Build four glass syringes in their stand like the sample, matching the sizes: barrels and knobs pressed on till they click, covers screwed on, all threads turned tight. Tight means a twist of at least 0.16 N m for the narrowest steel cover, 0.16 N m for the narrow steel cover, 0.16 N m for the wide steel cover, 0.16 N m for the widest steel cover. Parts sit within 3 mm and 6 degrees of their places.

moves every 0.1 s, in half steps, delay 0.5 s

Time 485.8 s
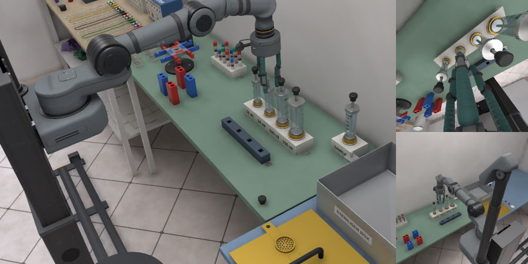C537 R533722604502600501557500418040e480640575

hold
R500504500
R501510503500526500500
R503520503502570501500
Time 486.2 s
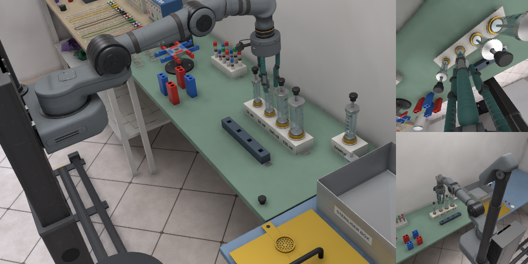C537 R533722604502600501558500418037e480640575

R505530504503602499500e501520498
R507538505504612500500
R507542503504616500500
R509542504504616501500
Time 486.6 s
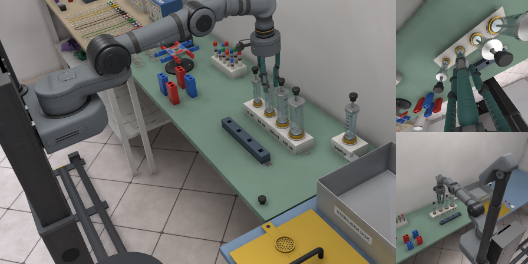C537 R533722604502600501558500418037e480640575

R509542504504616501500
R509542504504618501500e500514496
R509542504504618501500e500516496
R509542504504616501500e501520498
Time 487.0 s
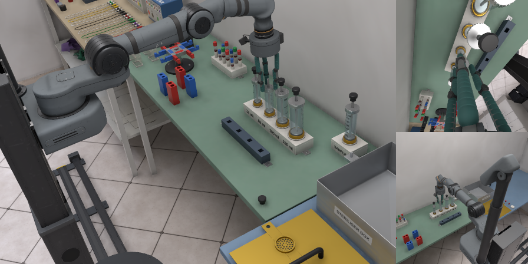C537 R533722604504600502496502400037e480642576

R509542504504616501500e500516500
R509542504506618502500e500512496
R509542504506620502500e500516494
R509542504506620502500
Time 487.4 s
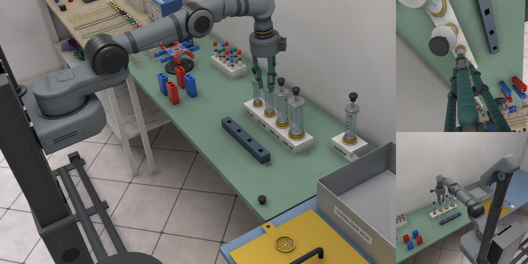C537 R533722604504600502421504439037e480642576

R509542504506620500500
R507542503506620500500
R510542502504594501500
R510542502502548501500
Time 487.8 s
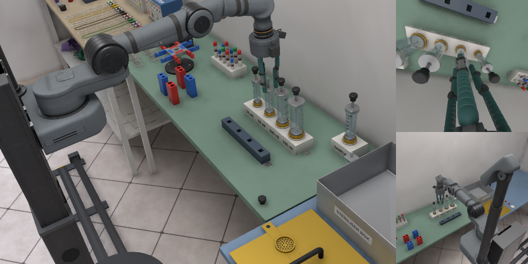C537 R533722604504600501402504520037e479642576

hold
hold
hold
R508544501501500498500
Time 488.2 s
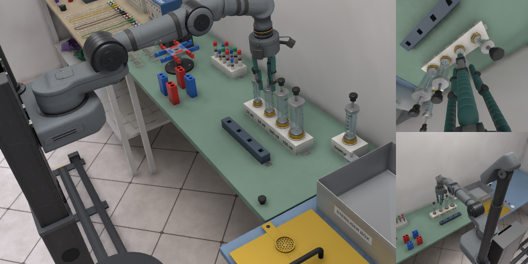C537 R533722604504600502460500592037e479641577

R506542500501498496500
R503532499499496497500
R501520498497496501500
R501514498
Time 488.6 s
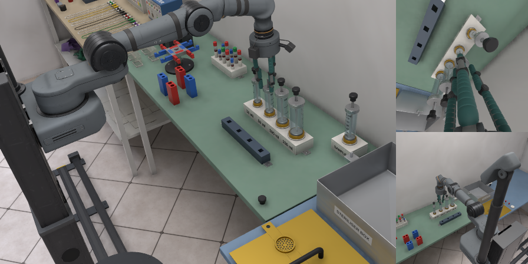C537 R533722604504600502471499596037e479641577

R499508497
hold
R499506497
R499506497497500501500
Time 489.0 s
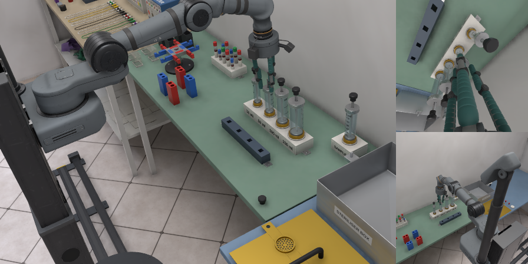C537 R533722604505600503470499595037e479636576

hold
hold
R499506497498500499515
hold
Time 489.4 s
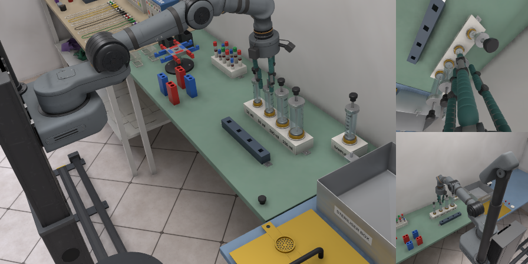C537 R533722604504600503469499595037e479634576

hold
hold
hold
hold
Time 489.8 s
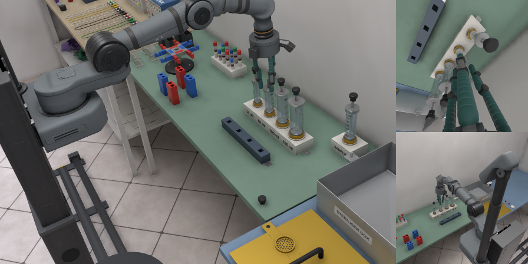C537 R533722604504600503469499595037e479635576

hold
hold
R499470497
R496438494500498500500
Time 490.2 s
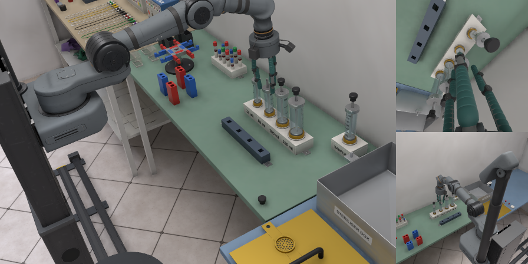C537 R533723604504600502469499595051e479634576

R485424477500488500500
R474438451499474502500
R465474420497460501500
R460512399497450501500
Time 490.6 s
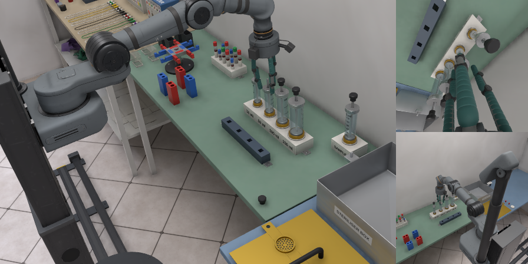C537 R533723604504600502469499595051e479634576

R458534389499446504500e496456421
R460542388499446504500e501474421
R465546387497446503500e503486426
R468546391497446503500
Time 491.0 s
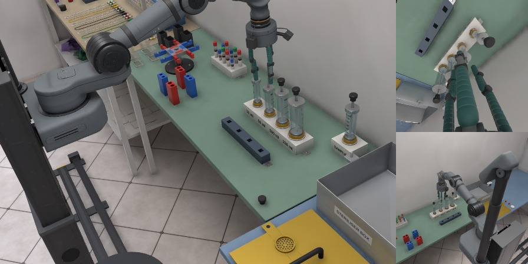C537 R530709599504600502460500592052e477619571

R471548392499446502500
R474550391499446502500
R476550390499446502500
R479552389499446502500
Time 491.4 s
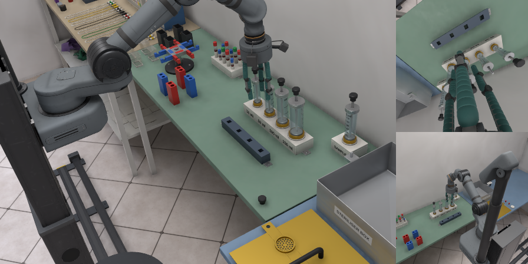C537 R523714575503600502428501569052e475607555

R484552388497446501500
R487552392497446501500
R488552392499446502500
R493548396500448500500
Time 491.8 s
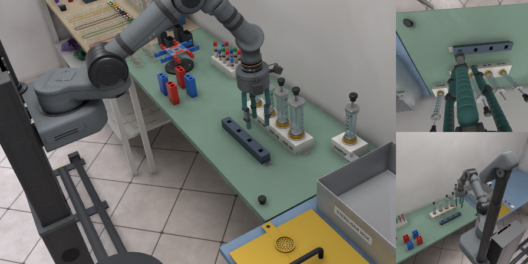C537 R517725551502600501406502535052e478607540

R499544405500454500500
R501542421500460500500
R501544447500470500500
R503544471498482499500
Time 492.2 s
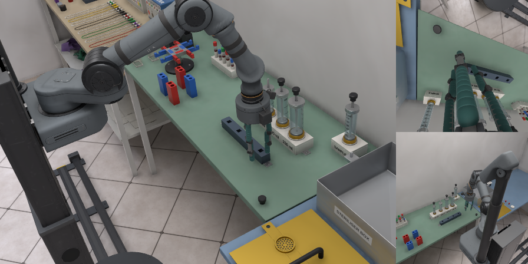C537 R514736527501600500400501495052e481613524

R503528488498492499500
hold
hold
R500500500
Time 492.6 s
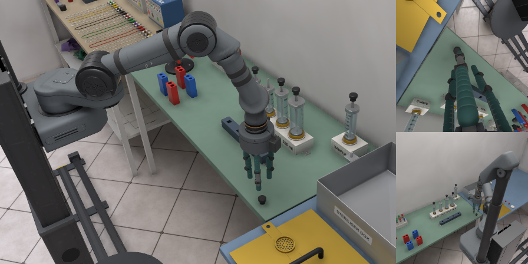C537 R514746507500600501408500461052e483623508

hold
R500502500
R498512499
R499524497
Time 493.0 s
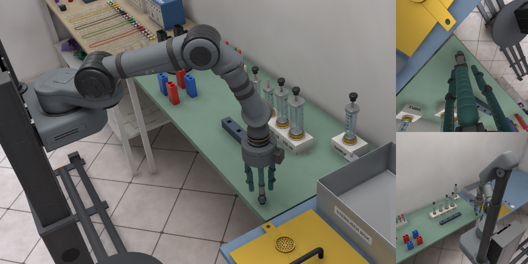C537 R515752503500600500412500453052e484628505

R501532498
R503534499
R500522500
R500508500
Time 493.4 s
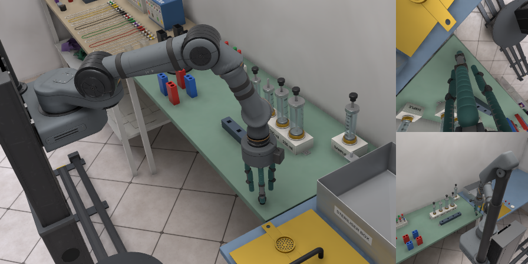C537 R515753503500600500412500453052e484629505

hold
hold
R500500500500500500460
R500500500500500500460
